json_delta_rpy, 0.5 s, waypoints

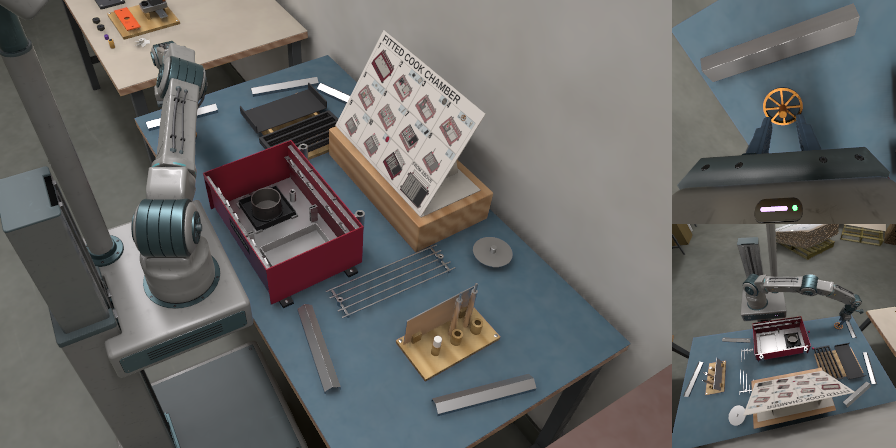R 245 666 69, 0 -1 -100, 97 -24 0, 34. Base. Camera -10 -899 1252, 30 61 -74, 89 -45 0

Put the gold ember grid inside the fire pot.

{"arm": {"position": {"x": 0.5, "y": 4.7, "z": -37.3}, "rotation": {"roll": 0.3, "pitch": -0.1, "yaw": 0.0}}}
